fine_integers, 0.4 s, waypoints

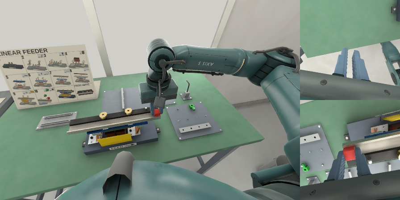R 369 -92 161, 1 -1 -100, -1 100 -1, 21. L 329 412 234, 0 0 -100, -43 -90 0, 11. Base. Head -11 45. Camera 108 -16 488, 69 -14 -71, -19 -98 0
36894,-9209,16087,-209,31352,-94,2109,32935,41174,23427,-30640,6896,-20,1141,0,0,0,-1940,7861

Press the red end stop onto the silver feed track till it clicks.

36898,-9213,16187,-209,31498,-96,1056,33067,41145,23490,-30640,6899,-5,1141,9,-4,-1,-1905,7836
